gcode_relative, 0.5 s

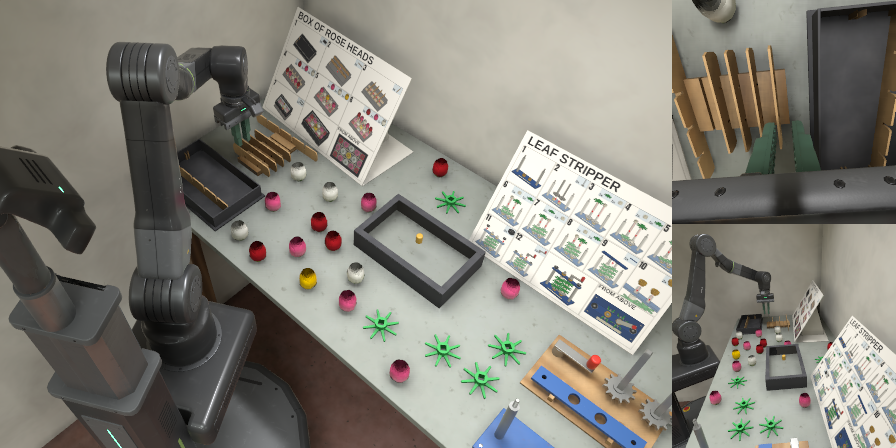R 555 22 98, 0 0 -100, -87 50 0, 16. Base. Camera -513 -497 1151, 62 16 -77, 25 -97 0

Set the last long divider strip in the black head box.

G91 G1 X95.6 Y-66.1 Z-7.0
